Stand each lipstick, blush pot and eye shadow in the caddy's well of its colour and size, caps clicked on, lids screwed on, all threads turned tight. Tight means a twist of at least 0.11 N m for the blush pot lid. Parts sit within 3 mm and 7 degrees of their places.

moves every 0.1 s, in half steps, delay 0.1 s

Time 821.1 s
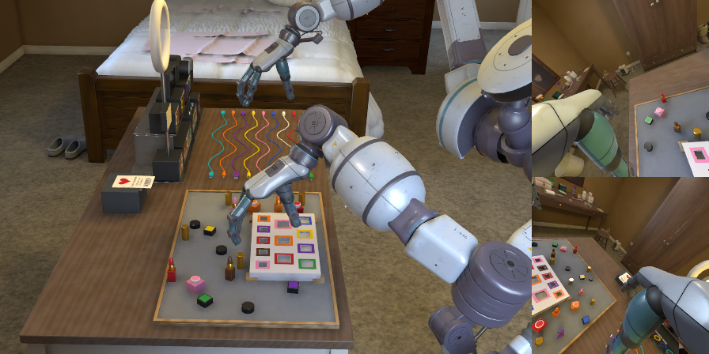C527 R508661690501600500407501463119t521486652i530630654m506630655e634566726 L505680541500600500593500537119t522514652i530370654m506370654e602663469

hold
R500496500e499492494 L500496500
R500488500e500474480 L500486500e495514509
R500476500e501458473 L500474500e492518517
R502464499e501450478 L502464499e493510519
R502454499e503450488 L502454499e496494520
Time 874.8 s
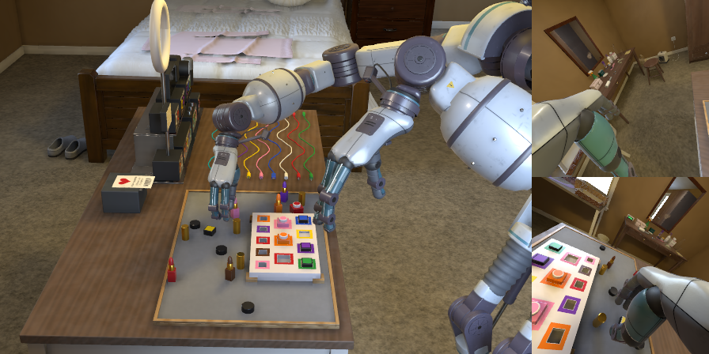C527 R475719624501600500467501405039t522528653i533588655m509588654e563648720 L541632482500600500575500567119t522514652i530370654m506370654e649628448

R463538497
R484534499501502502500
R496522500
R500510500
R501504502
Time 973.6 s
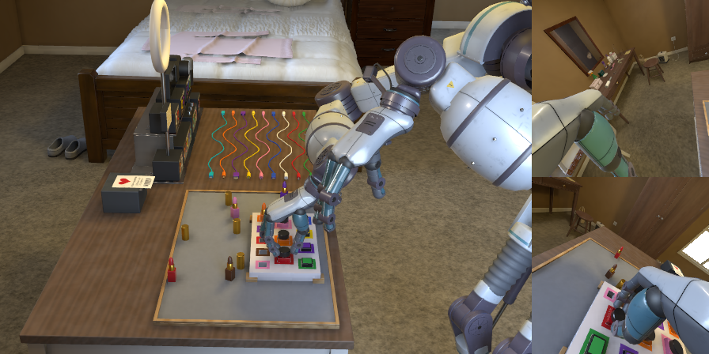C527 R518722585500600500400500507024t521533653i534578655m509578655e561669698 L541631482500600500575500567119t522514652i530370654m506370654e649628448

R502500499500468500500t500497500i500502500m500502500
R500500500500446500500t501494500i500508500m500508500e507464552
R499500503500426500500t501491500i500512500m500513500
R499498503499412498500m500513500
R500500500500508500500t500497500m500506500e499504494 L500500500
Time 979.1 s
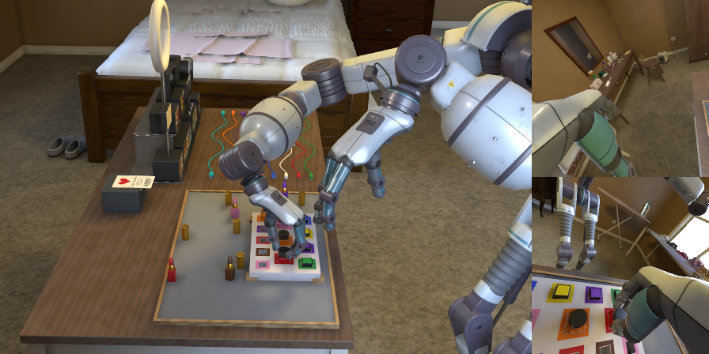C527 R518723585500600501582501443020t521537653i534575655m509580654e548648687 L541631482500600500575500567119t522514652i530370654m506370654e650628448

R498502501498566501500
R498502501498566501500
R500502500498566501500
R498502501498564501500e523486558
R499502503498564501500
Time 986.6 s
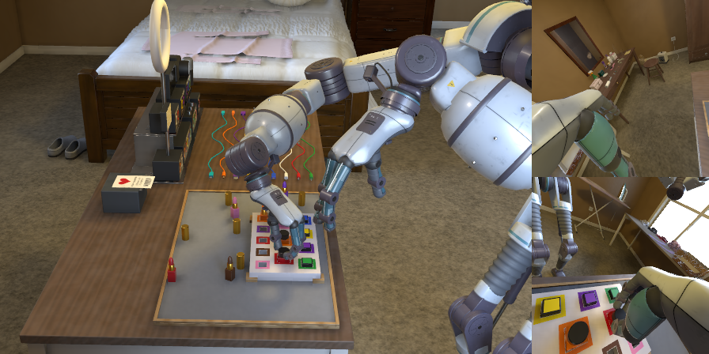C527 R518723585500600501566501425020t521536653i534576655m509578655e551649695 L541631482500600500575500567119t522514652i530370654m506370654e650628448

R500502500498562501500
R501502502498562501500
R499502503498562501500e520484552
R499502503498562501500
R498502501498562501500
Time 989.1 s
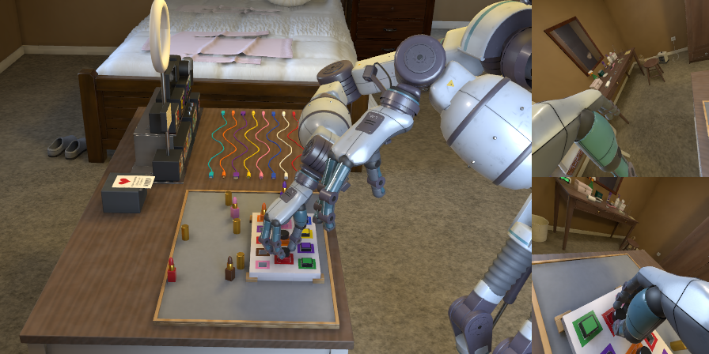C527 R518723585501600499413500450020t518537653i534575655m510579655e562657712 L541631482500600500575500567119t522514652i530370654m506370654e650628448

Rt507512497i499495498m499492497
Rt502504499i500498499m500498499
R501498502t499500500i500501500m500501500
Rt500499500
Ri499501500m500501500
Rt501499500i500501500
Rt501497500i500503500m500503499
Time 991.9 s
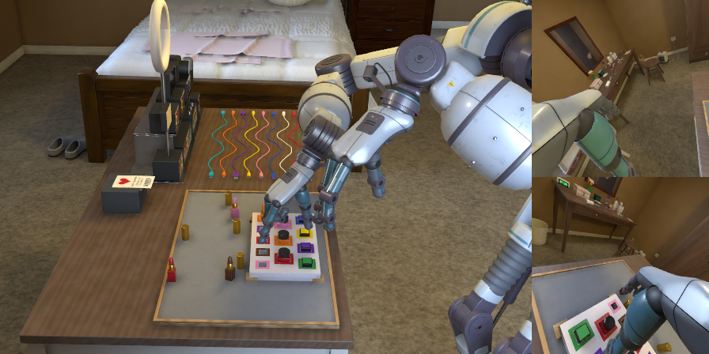C527 R518710585501600499413500450081t522489652i523627653m508554597e560652713 L541631482500600500575500567119t522514652i530370654m506370654e649628448

hold
Rt500505501i500495501
R499494503t500508501i500489502
R498484505t500511501i500487502
R494484511t500511501i500488501
R491492518t500511500i500489500
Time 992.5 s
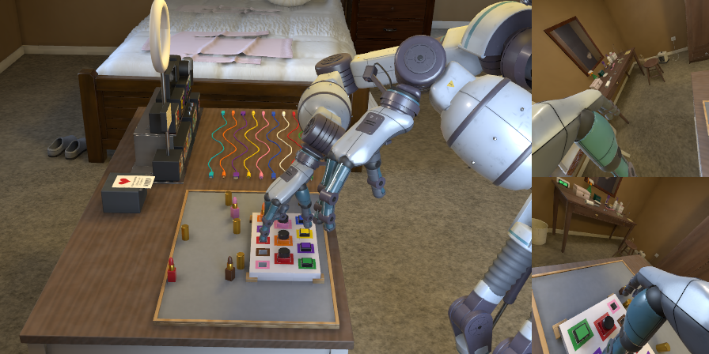C527 R518708585501600499413500450072t522494653i521619654m508554593e560651713 L541631482500600500575500567119t522514652i530370654m506370654e649628448

R484498527500498500500t500511500i500489500
R480500534t500511500i500489500
R478500539500498500500t500511500i500489500
R476500542500498500500t500511500i500489500e515478533
R475500545500496500500t499510500i500489500
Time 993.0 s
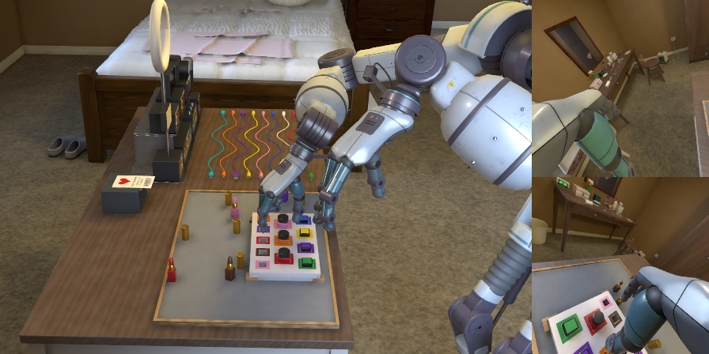C527 R514707592501600500414500449047t522511653i522602655m508554593e563649719 L541631482500600500575500567119t522514652i530370654m506370654e650628448

R474500548t500510500i501489500
R474502548500498500500t500509500i501489500
R473498546500498500500t500509500i500495500
R473498546500496500500t500510500i500495500
R474500548t500502499i500496499m500500499
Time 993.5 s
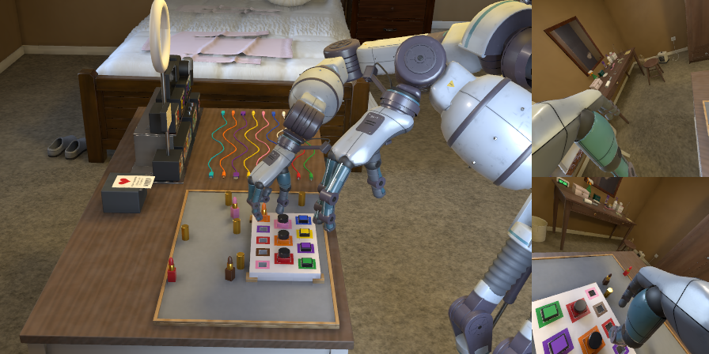C527 R507707604501600500415500447024t521525653i522586655m508554593e568643728 L541631482500600500575500567119t522514652i530370654m506370654e650627448

R474500548500498500500t500499500i500499500m500501500
R476500547500496500500t500501500i500499500e515478526
R476500547t500502500
R474500548501498502500t501509498i501492498m500500498
R473498546500498500500t500502500i500499500m500499500
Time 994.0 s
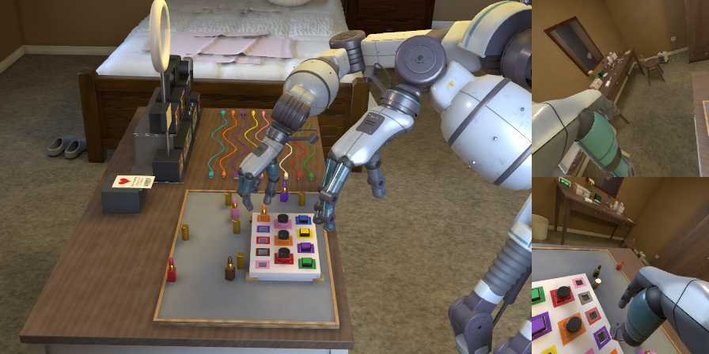C527 R501707617501600500417500444019t521530653i523584655m508555593e572639735 L541631482500600500575500567119t522514652i530370654m506370654e650628448

R473498546500496500500t500502500i500498500
R473500546t499496501i499504501m500500501
R474500548500498500500t500499500
R474500548500498500500i500501500
R474500548500496500500t500501500
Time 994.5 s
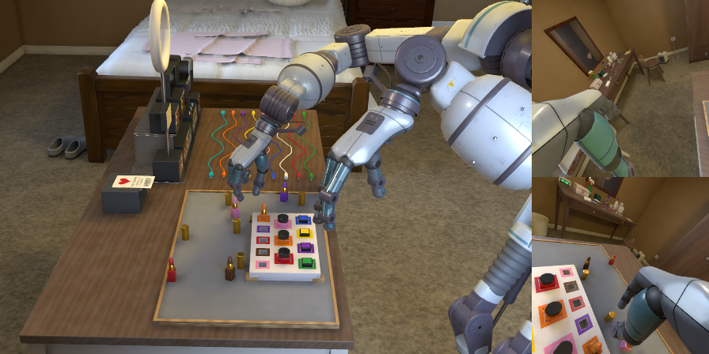C527 R494707629500600500418500442016t521532653i523583655m508554593e576635740 L541631482500600500575500567119t522514652i530370654m506370654e650628448

R477500544
R477500540500498500500e510486513
R478500537501498502500e506486508
R482500533
R486502526500498500500
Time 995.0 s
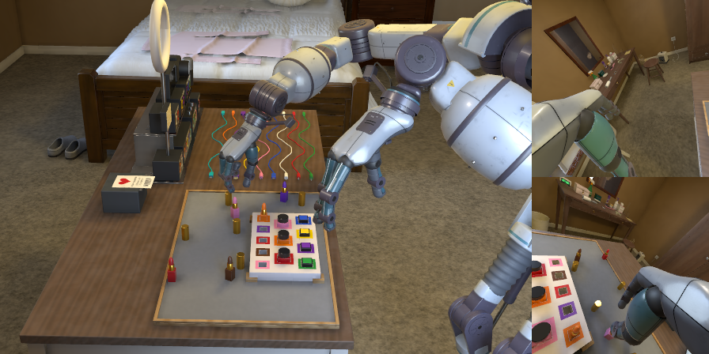C527 R487707642500600500420500440016t522532653i523583655m508554593e580632744 L541631482500600500575500567119t522514652i530370654m506370654e650628448

R490502520
R491512513
R495528509
R498532505
R498524501
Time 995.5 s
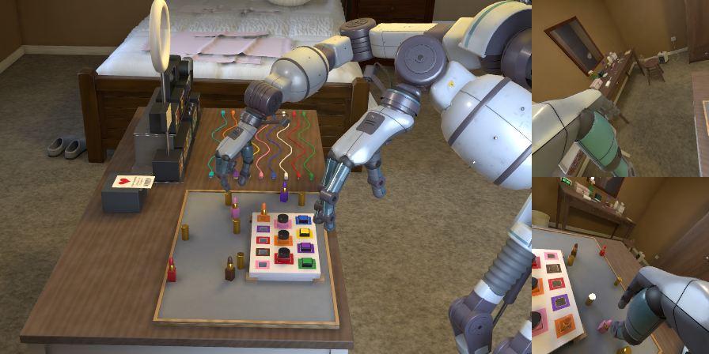C527 R485710646500600500420500440016t522532653i523583655m508554593e580632745 L541631482500600500575500567119t522514652i530370654m506370654e650628448

R500514500
R502508499
hold
hold
hold
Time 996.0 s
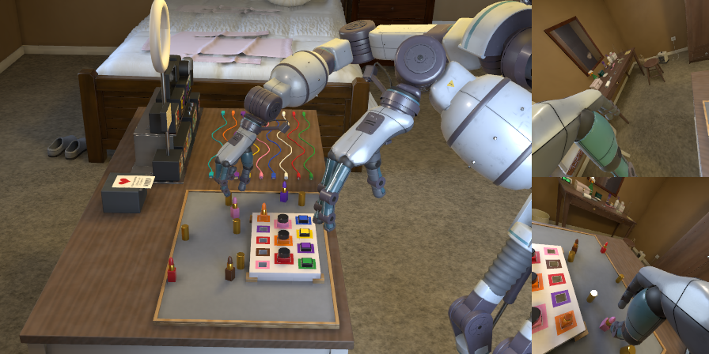C527 R485713646500600500420500440016t522532653i523583655m508554593e580633744 L541631482500600500575500567119t522514652i530370654m506370654e650628448

R500512500500508500500
R503526501500516500500
R503544501500514500500
R501552502
R500550500
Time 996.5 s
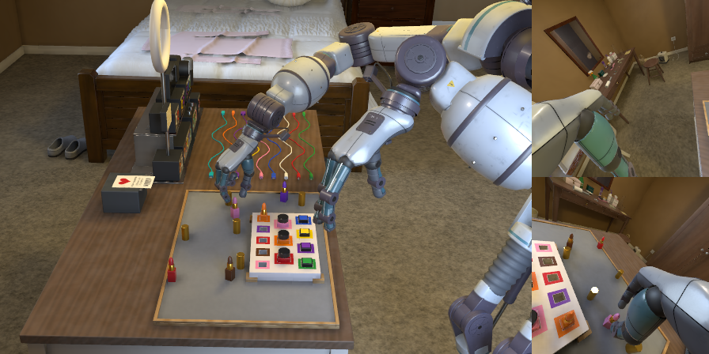C527 R485720646500600500416500446016t522532653i523583655m508554593e580635744 L541631482500600500575500567119t522514652i530370654m506370654e650628448

R498540501t500501500i500499500
R500528500t500505500i500496500
R500516500
R500508500t500504500i501496500
Rt500504500i501496500e497494499
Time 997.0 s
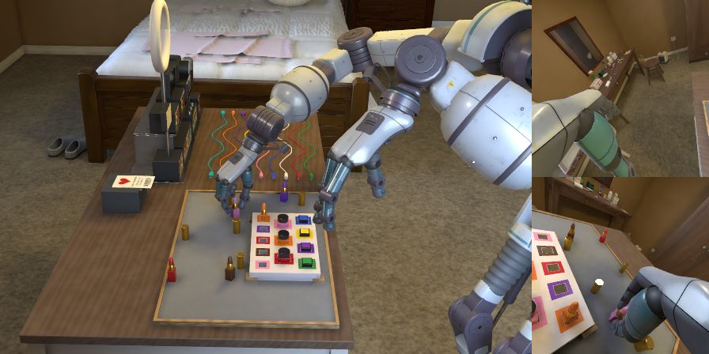C527 R485728646500600500416500446010t522537653i523580655m508554593e579639742 L541631482500600500575500567119t522514652i530370654m506370654e650628448

Ri501496500
Rt500504500i500496500
Rt500504500i500496500
R502498499t500503499i500498499
R504488489502502499500t501508498i501493498m500500497
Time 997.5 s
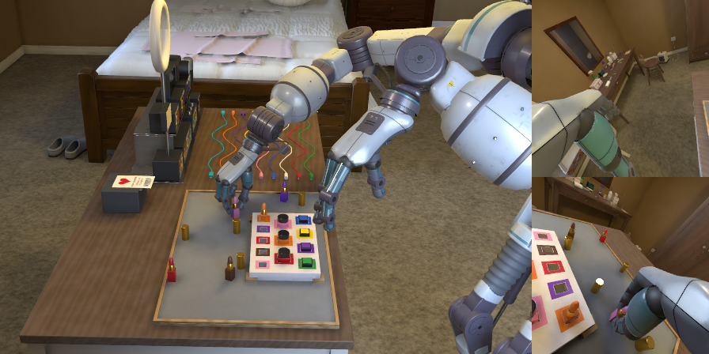C527 R485728646500600500416500446005t522540654i524576655m508554593e579638742 L541631482500600500575500567119t522514652i530370654m506370654e650627448

R507472477500506500500t501512496i502488496m500499496
R513448452501512502500t501513496i502487496
R520436433501518502500t501513496i502487496m500500496
R525448417500522500500m500500496
R526472410500524500500m500500496
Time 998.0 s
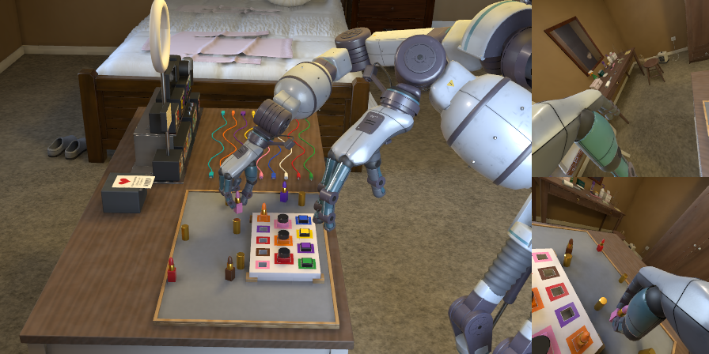C527 R488717635499600500410500455003t521541653i524575655m509554588e577639740 L541631482500600500575500567119t522514652i530370654m506370654e650627448

R527490406500526500500m500500496e458532444
R527498406500526500500
R527500408501524502500m500500496
R529502407501524502500
R527502408501526502500m500501497e458540416
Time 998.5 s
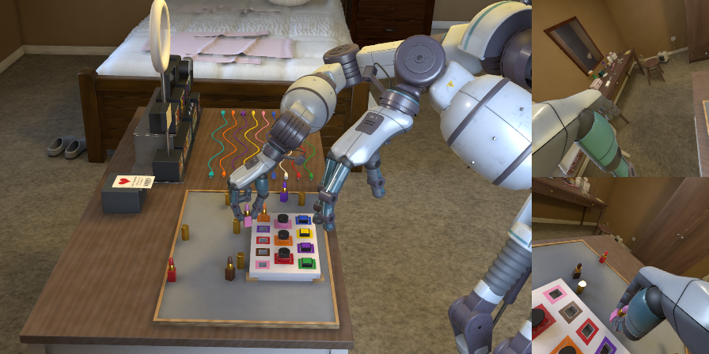C527 R495715611499600500403499477003t521541653i524575655m509554582e567648726 L541631482500600500575500567119t522514652i530370654m506370654e649628448

R527502408500526500500
R527500408502524499500
R526502410503522501500m500501499
R523502421501520502500e474530411
R519506436501518502500e480522425
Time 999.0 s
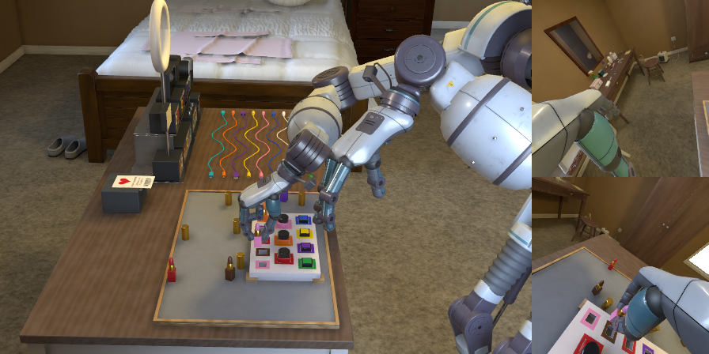C527 R502715587498600500400498500003t521541653i524575655m509556579e558659702 L541631482500600500575500567119t522514652i530370654m506370654e649628448

R513514456500512500500
R510526473500508500500
R504528489
R500520496
R500512500
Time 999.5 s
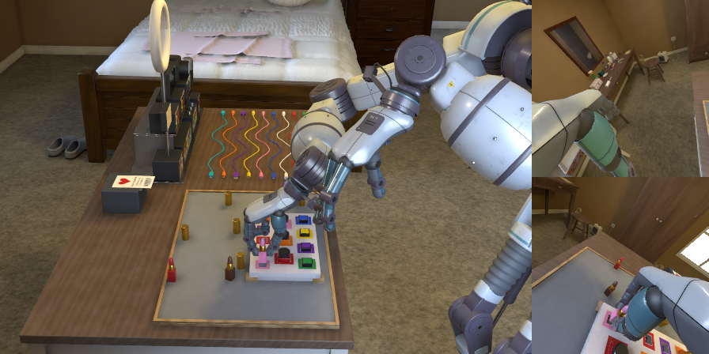C527 R504720579498600501400498508003t521541653i524575655m509556579e556664690 L541631482500600500575500567119t522514652i530370654m506370654e650628448

hold
hold
R500500500
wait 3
R502502499501498502500
R502506499
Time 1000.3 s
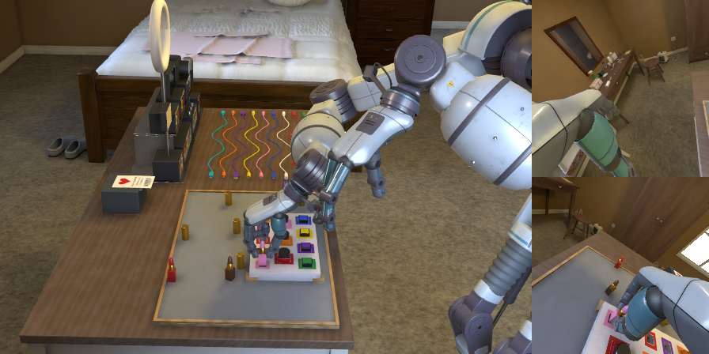C527 R504721578498600500400498508003t521541653i524575655m509556579e556665690 L541631482500600500575500567119t522514652i530370654m506370654e650628448

R502510499
R500510500498500501500
R500508500
R500508500
R499510498
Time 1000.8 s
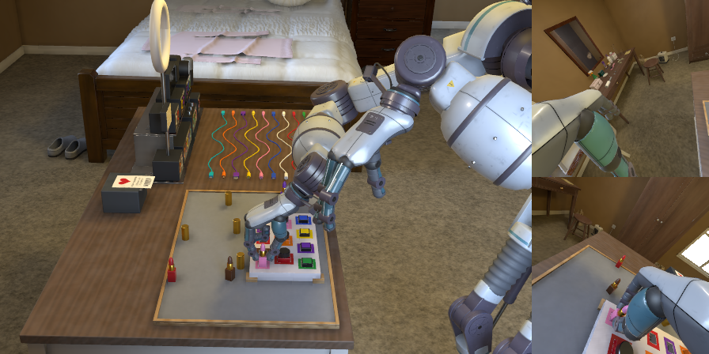C527 R505724578497600500400497507003t521541653i524575655m509556579e557666690 L541631482500600500575500567119t522514652i530370654m506370654e650628448

R500512500
R500510500
R500508500
hold
hold
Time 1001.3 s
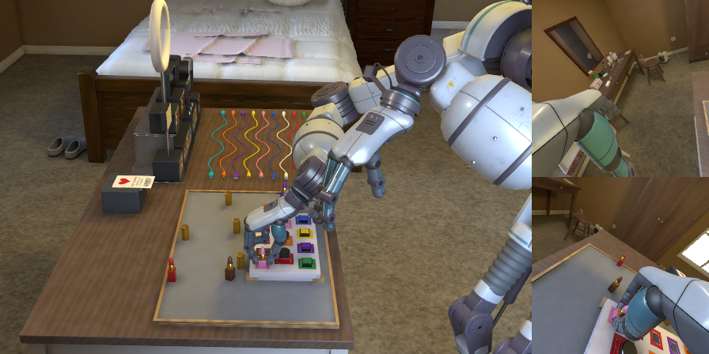C527 R505726578497600500400497507003t521541653i524575655m509556579e557667690 L541631482500600500575500567119t522514652i530370654m506370654e650628448

hold
Rt501506498i501493498
R500502500t500501500i500499500
Rt500499500i500501500
hold
Rt500499500i500501500
Rt500498500
